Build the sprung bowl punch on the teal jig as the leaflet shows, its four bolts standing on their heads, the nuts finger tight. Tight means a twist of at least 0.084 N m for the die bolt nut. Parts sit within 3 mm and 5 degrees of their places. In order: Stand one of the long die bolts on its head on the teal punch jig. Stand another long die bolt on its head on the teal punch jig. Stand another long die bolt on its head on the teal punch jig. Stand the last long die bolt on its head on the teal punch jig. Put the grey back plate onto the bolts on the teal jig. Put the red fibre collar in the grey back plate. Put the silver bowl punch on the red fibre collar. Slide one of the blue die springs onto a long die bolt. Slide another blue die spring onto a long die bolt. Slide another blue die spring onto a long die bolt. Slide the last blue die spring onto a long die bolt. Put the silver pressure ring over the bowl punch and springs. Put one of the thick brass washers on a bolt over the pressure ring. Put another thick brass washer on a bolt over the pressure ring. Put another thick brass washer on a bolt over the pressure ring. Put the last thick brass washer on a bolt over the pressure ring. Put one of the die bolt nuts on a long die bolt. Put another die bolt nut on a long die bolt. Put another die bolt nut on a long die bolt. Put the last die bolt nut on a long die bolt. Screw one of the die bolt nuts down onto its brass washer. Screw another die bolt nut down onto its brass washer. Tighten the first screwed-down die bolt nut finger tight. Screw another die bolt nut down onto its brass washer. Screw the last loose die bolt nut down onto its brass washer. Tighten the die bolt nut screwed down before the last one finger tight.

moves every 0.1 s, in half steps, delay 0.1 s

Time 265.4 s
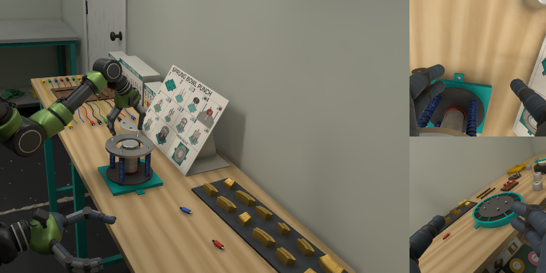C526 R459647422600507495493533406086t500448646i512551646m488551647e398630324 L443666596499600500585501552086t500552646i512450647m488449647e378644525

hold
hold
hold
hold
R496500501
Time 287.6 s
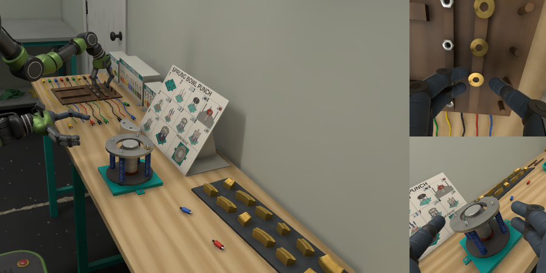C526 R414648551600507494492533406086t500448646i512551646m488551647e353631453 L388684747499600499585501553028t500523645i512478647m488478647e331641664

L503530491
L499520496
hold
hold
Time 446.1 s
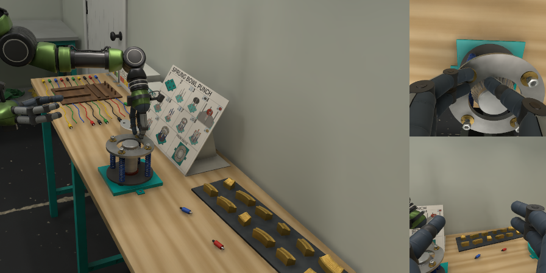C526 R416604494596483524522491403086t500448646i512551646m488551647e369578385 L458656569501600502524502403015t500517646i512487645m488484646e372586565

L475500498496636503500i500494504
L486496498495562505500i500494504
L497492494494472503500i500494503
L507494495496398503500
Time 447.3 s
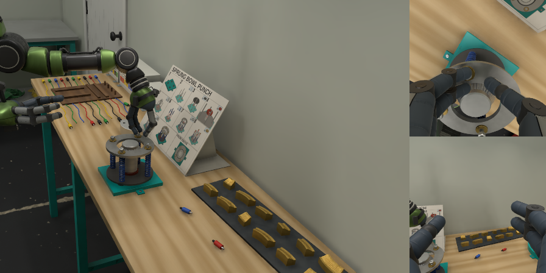C526 R416604494596483524522491403086t500448646i512551646m488551647e370578385 L460655571498600500594501465016t500517646i512484647m488484646e359596559

L497512496500524498500
L490514488500596500500
L487514484500630500500
L485512484500642500500
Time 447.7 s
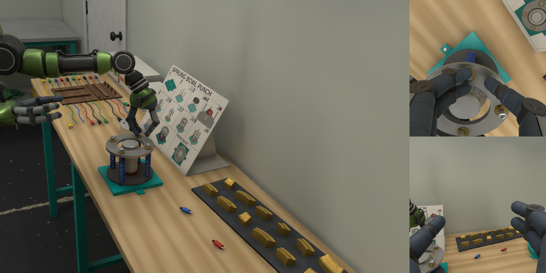C526 R416604494596483524522491403086t500448646i512551646m488551647e369578385 L460656571499600501590501456015t500517646i512485645m488484646e361594561

L482510487498646500500i500498502
L480510489496646501500i500497503
L478510492496646501500
L477506496496646503500i500496504
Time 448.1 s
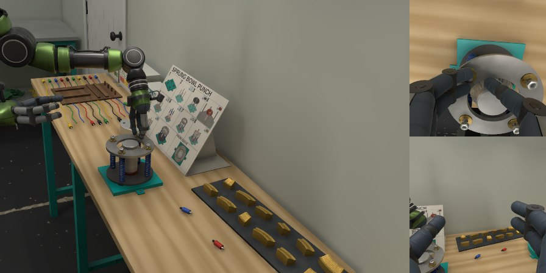C526 R416604494596483524522491403086t500448646i512551646m488551647e369578385 L458656569501600502528502404015t500517646i512486645m488484646e371587565

L474500500496644503500
L481496497495580505500i500495504
L495492495494488503500
L507494493496410503500
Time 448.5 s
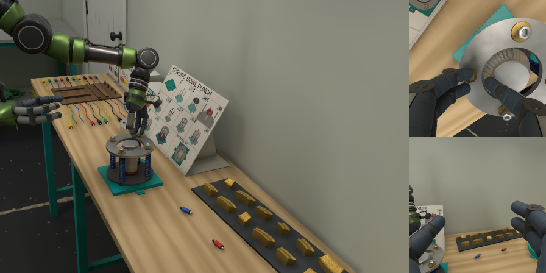C526 R416605494596483524522491403086t500448646i512551646m488551647e369578385 L455655569501600501463502407016t500517646i512484647m488484646e379580566

L511496496496372501500i500497502
L512494500498362500500i500500499
L513496504498358498500i500502498
L512496508498358498500
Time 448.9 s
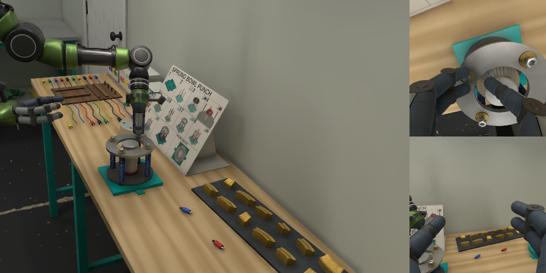C526 R416604494596483524522491403086t500448646i512551646m488551647e370578385 L458655569499600501533501406017t500517646i512482648m488484646e367590564

L512498510500358498500
L511502514500360498500i500501500
L509506515502362498500
L504506513501392496500
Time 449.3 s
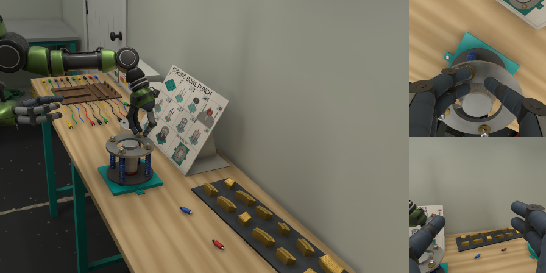C526 R416604494596483524522491403086t500448646i512551646m488551647e370578385 L460655571498600500592501461016t500517646i512484647m488484646e359595560

L501504508501436496500
L499504504
hold
hold
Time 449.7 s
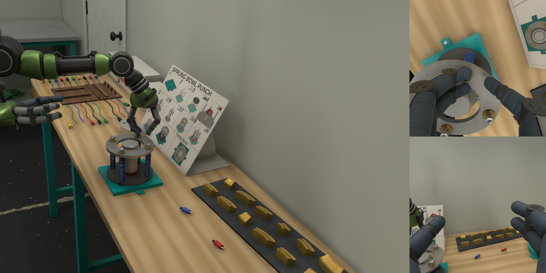C526 R416604494596483524522491403086t500448646i512551646m488551647e369578385 L461655572501600500600499498016t500517646i512484647m488484646e358596558

L496504499500508502500i500499500
L493508493500544502500
L490514488500588502500
L487514484498622502500
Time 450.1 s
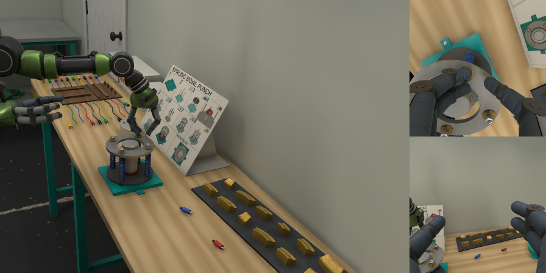C526 R416604494596483524522491403086t500448646i512551646m488551647e369578385 L461656572500600501599500486016t500517646i512485646m488484646e359596559

L485512484498638500500
L483510485498644500500
L482510487496646501500i500497503
L478510490496646501500i500496503
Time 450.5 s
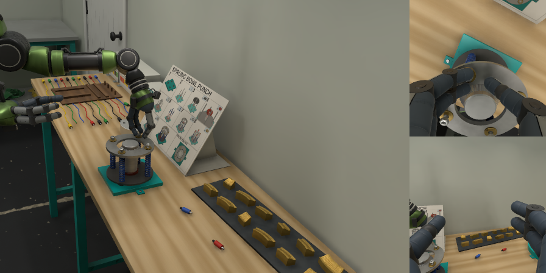C526 R416604494596483524522491403086t500448646i512551646m488551647e369578385 L459656569500600502561502421015t500517646i512486644m488484646e366591563

L477508494496646501500i500495504
L475504498496646503500
L476500500496636503500i500495504
L485496496495562505500i500495504
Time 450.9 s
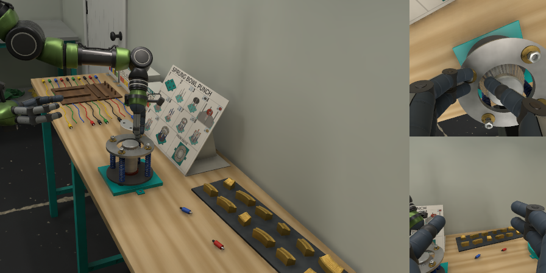C526 R416604494596483524522491403086t500448646i512551646m488551647e369578385 L456656569502600503482503402015t500517646i512486645m488484646e378581566

L497492492494472503500i500495504
L507494493496400503500
L510494496498370500500i500499500
L513494502498360500500i500503498
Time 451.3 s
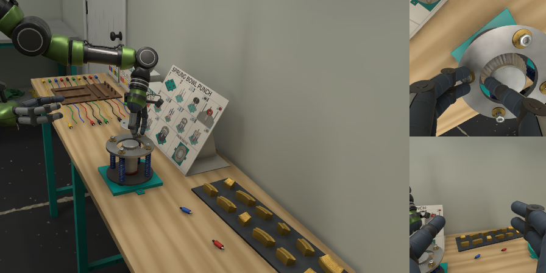C526 R416605494596483524522491403086t500448646i512551646m488551647e370578385 L457655569500600501496501400018t500517646i512480649m488484647e373586565

L513496506498358498500i500503497
L514498510498358498500i500502498
L512500512500358498500
L509502515500360498500
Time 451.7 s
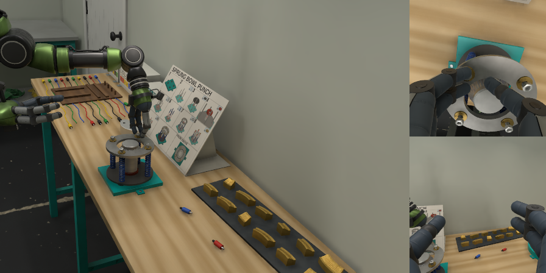C526 R416604494596483524522491403086t500448646i512551646m488551647e370578385 L459655570499600500572501430016t500517646i512484647m488484646e362593562

L507506515501368496500
L503510508501436496500
L497514494500522498500
L490516488500596500500
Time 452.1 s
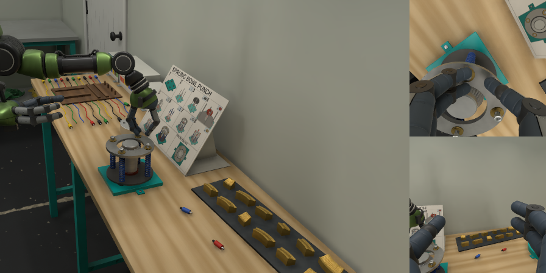C526 R416604494596483524522491403086t500448646i512551646m488551647e370578385 L461656572500600500599500484016t500517646i512484646m488484646e359596559

L485514484500630500500
L485512484498642500500i500498502
L483512487498646500500i500497503
L480510489496646501500
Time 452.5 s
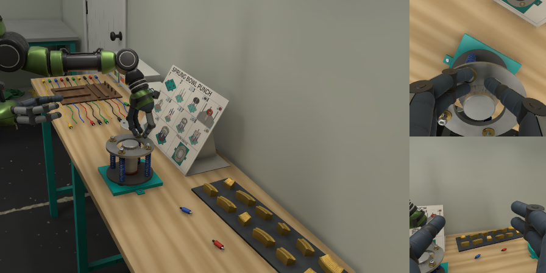C526 R416604494596483524522491403086t500448646i512551646m488551647e369578385 L459656570500600502565502424015t500517646i512486644m488484646e365591563

L476510492496646501500i500497504
L475506494496646503500i500497504
L475502498497644505500i500497504
L483498497495580505500i500496504
